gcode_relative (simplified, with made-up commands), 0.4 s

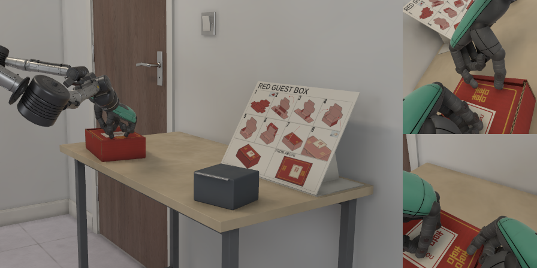R 535 133 833, -8 41 -91, 97 23 2, 21, tips 15 22 124, 15 72 125, 6 44 74, -10 40 66, -22 39 60. L 512 210 832, 3 -8 -100, -82 57 -7, 0, tips 16 -44 121, 25 -51 126, 4 -47 124, -10 -41 60, -22 -40 54. Base. Camera 223 -1541 1146, 33 93 -18, 94 -33 1

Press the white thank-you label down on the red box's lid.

T1 G91 G1 X0.0 Y0.0 Z0.0 A0.0 B0.0 C0.0 S23.7
T2 G91 G1 X1.5 Y-18.1 Z-0.8
